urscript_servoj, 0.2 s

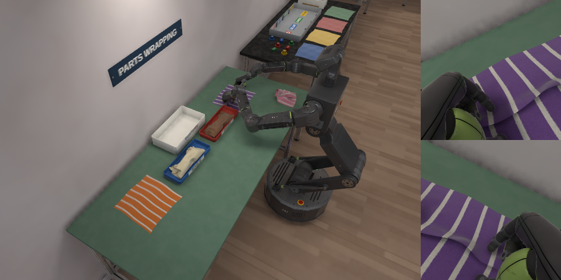R joints 69 29 -70 79 53 -59 55, 632 -89 18, -1 29 -96, 100 2 0, 21, tips 15 22 124, 15 71 125, 6 44 74, -10 40 66, -21 39 60. L joints 70 25 -72 79 49 -61 62, 627 56 18, -1 -29 -96, -100 -2 1, 21, tips 15 -22 124, 15 -72 126, 7 -43 74, -10 -40 66, -21 -39 59. Torso joints 342. Base. Camera -159 1555 1407, 37 -58 -73, -85 -53 -1
servoj([1.2055, 0.5137, -1.2293, 1.3839, 0.9207, -1.0218, 0.9579]) # right
rq_move(199) # right
set_thumb([0.015, 0.022, 0.124]) # right
set_index([0.015, 0.071, 0.125]) # right
set_middle([0.006, 0.044, 0.074]) # right
set_ring([-0.010, 0.040, 0.066]) # right
set_little([-0.021, 0.039, 0.060]) # right
servoj([1.2147, 0.4408, -1.2501, 1.3835, 0.8515, -1.0715, 1.0759]) # left
rq_move(200) # left
set_thumb([0.015, -0.022, 0.124]) # left
set_index([0.015, -0.072, 0.126]) # left
set_middle([0.007, -0.043, 0.074]) # left
set_ring([-0.010, -0.040, 0.066]) # left
set_little([-0.021, -0.039, 0.059]) # left
set_torso([0.342])
set_base([0.000, 0.000, 0.0000])

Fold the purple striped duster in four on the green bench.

servoj([1.2003, 0.5106, -1.2305, 1.3801, 0.9156, -1.0169, 0.9592]) # right
rq_move(200) # right
set_thumb([0.015, 0.021, 0.124]) # right
servoj([1.2093, 0.4394, -1.2512, 1.3801, 0.8474, -1.0660, 1.0760]) # left
rq_move(199) # left
set_thumb([0.016, -0.022, 0.124]) # left
set_base([0.000, 0.000, 0.0001])
